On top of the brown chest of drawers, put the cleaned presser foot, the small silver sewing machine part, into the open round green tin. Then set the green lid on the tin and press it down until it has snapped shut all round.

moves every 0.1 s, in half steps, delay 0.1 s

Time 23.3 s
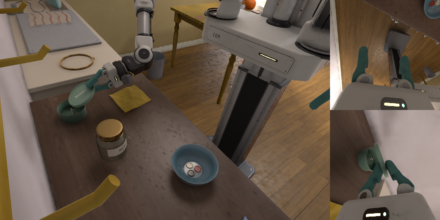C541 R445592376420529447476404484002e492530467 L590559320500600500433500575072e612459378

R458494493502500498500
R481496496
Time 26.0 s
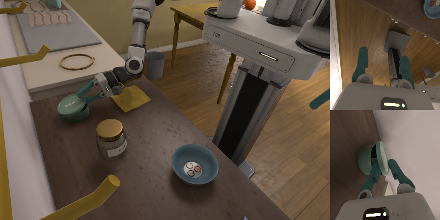C541 R442604378421531447475405483015e493537466 L590559320500600500433500575072e612459378

R532484524e502488526
R522476516e500482518
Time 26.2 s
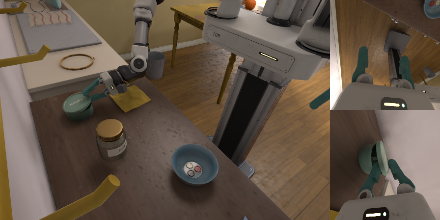C541 R444603380421531447475405483015e493537467 L590559320500600500433500575072e612459378

R514472507e501484514
R507482503e500486508
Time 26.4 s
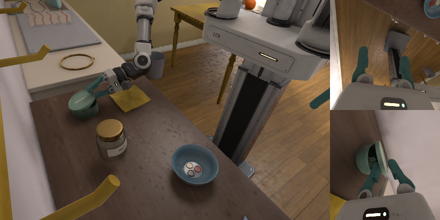C541 R447601382421531447475405483015e493535470 L590559320500600500433500575072e612459378

Re500496502
hold
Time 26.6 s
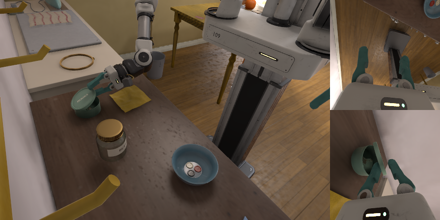C541 R447599382421531447475405483015e493534470 L590559320500600500433500575072e612459378

hold
R502498502
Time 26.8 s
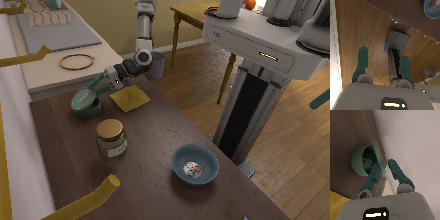C541 R447599382421531447475405483015e493534471 L590559320500600500433500575072e612459378

R502498502502500500507
R502500502505500495500
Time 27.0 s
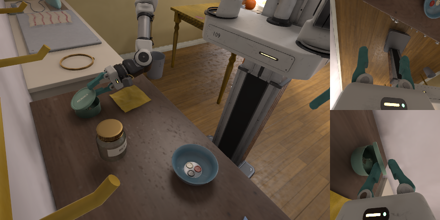C541 R447599382421531447475405483015e493534471 L590559320500600500433500575072e612459378

R504502501508500488500
R504504501511500483500
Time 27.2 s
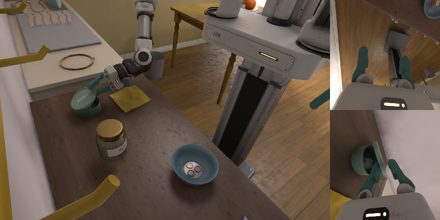C541 R447599382421533448473405481015e493533470 L590559320500600500433500575072e612459378

R507506503514500479500e494458483
R505506503515500476500e494444471 Le498502500
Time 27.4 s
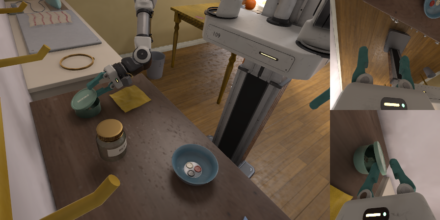C541 R448600382423539449468408478022e493530470 L590559320500600500433500575072e612459378

R505508503515500476500e496438462
R505508503515500476500e500436453 Le500500498
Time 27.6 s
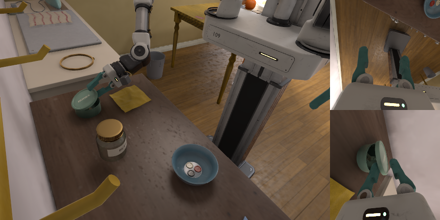C541 R448601383427548451460412473022e492524467 L590559320500600500433500575072e612459378

R505508503516500478500e504438452
R509506504514500479500e508444451
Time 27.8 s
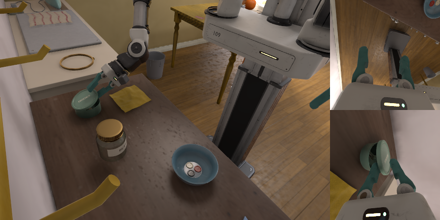C541 R448602383431557454453418468022e492518463 L590559320500600500433500575072e612458377

R514504507512500481500
R522502516508500488500
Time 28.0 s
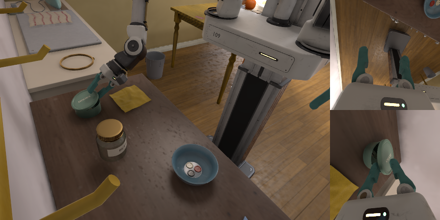C541 R449603383437565458446424464022e493510456 L590559320500600500433500575072e612459378

R529500520505500495500
R531498522
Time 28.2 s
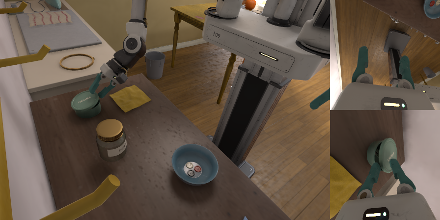C541 R451603384439568459443427462022e493509456 L590559320500600500433500575072e612459378

R526498517502500498500
R514500509
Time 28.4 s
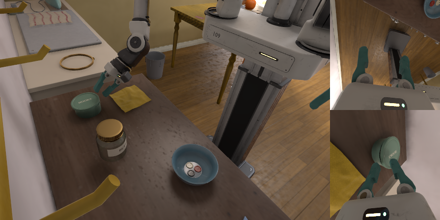C541 R454603387440569460443428461022e494507457 L590559320500600500433500575072e612459378

R505500503
hold
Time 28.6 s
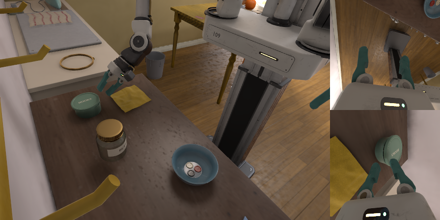C541 R456603388440570460442428461022e494507458 L590559320500600500433500575072e612459378

hold
R500490500498504498540
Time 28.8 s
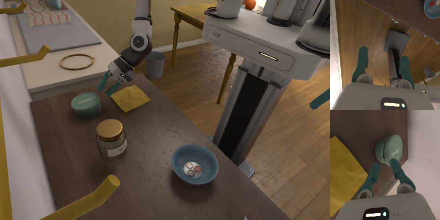C541 R456604388441570460442428461022e494507458 L590559320500600500433500575072e612459378

R496482499494510493540
R487478495486524485540e503490503
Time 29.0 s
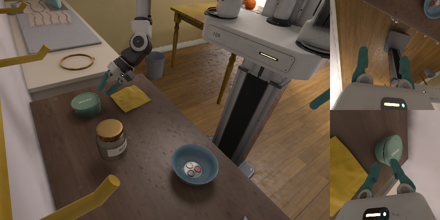C541 R456603388440570460441429462022e494506458 L590559320500600500433500575072e612459378

R479478490478540474540e502496500
R473482487472550467525e501498494
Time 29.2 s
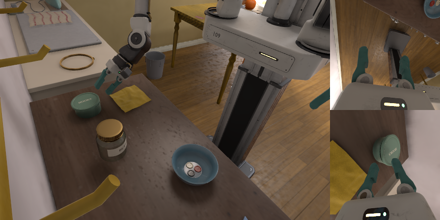C541 R454601387441571462435430470041e494505458 L590559320500600500433500575072e612459378

R470484486470556466500e499502488
R468486486472560465500e497508486
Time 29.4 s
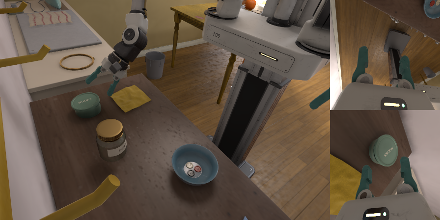C541 R451599386443575465423437489066e495505458 L590559320500600500433500575072e612459378

R470488486472562467500e497512484
R470490486473564469500e494520483
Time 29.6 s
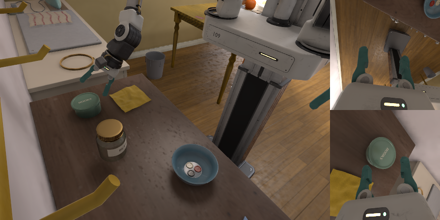C541 R448598384446578470416447513066e494505456 L590559320500600500433500575072e612459378

R469494488475566471500e494526481
R468504486475566471500e493534479
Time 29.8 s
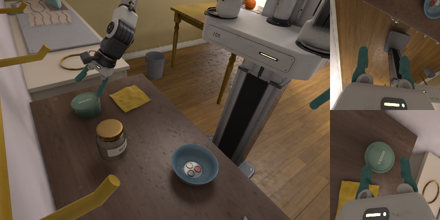C541 R444597382449582474417459538066e494507455 L590559320500600500433500575072e612459378

R468512486476568473500e492546471
R470514486478568476500e495546468
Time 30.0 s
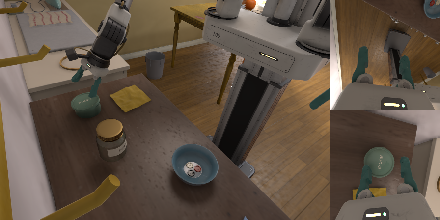C541 R441597381452585479425473560066e493511452 L590559320500600500433500575072e612459378

R471516488481568478500
R473520489482562481500
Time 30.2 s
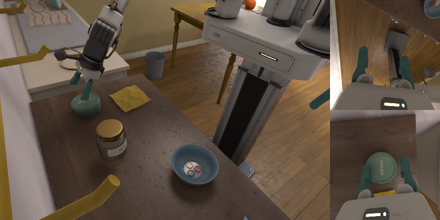C541 R437599379455588483441485579066e492516449 L590559320500600500433500575072e612459378

R475524489485554487500
R482528494492536491500
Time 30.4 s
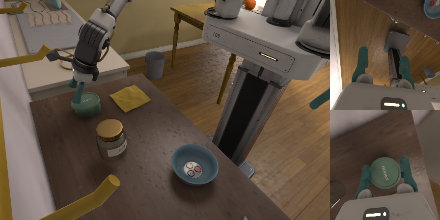C541 R434602378459590488460494592066e493520445 L590559320500600500433500575072e612459378

R491532498497518497500
R498524500
